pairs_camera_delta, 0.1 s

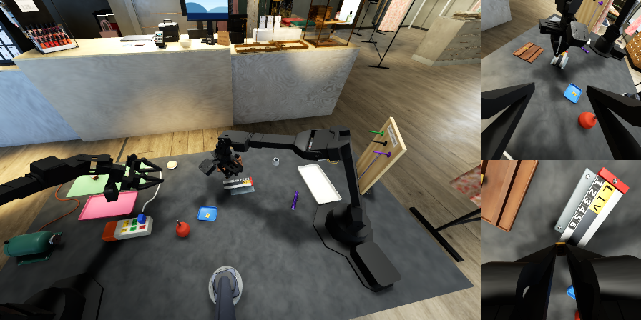R -55 67 745, -1 70 71, 68 53 -51, 11. L -280 54 593, 81 20 55, 41 48 -78, 66. Camera 668, 0 -68 -73

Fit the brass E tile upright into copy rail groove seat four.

R: position x=-11 y=+11 z=-7 rotation rx=-0.2 ry=-13.7 rz=-14.0 grip=-3 | L: position x=+0 y=+0 z=+0 rotation rx=+0.0 ry=-0.1 rz=-0.1
